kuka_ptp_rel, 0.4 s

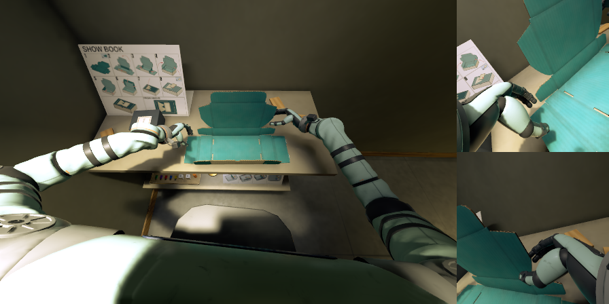R joints 27 35 -22 83 107 -47 33, 540 -125 112, -9 93 -36, 99 6 -10, 29, tips 13 19 104, 17 61 105, 3 61 105. L joints 26 64 -45 120 43 -54 82, 443 213 69, 5 -29 -95, -100 7 -7, 43, tips 13 -12 104, 17 -67 106, 3 -68 105. Torso joints 274. Base. Head 6 56. Camera 110 8 603, 47 5 -88, 10 -100 -1

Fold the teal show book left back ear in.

R: PTP_REL {A1 -2.29, A2 7.52, A3 -0.74, A4 7.93, A5 -1.54, A6 -5.37, A7 -1.42}
R: GRIP(60.0)
R: SET_thumb({thumb_x -0.4, thumb_y -9.1, thumb_z -0.4})
R: SET_index({index_x 0.2, index_y 8.3, index_z -0.2})
R: SET_middle({middle_x 0.0, middle_y 8.9, middle_z 0.2})
L: PTP_REL {A1 6.26, A2 0.33, A3 -4.93, A4 -12.64, A5 15.95, A6 18.12, A7 -15.04}
L: GRIP(45.4)
L: SET_thumb({thumb_x 0.0, thumb_y 10.6, thumb_z 0.9})
L: SET_index({index_x 0.0, index_y -6.1, index_z 0.8})
L: SET_middle({middle_x 0.0, middle_y -2.5, middle_z 1.0})
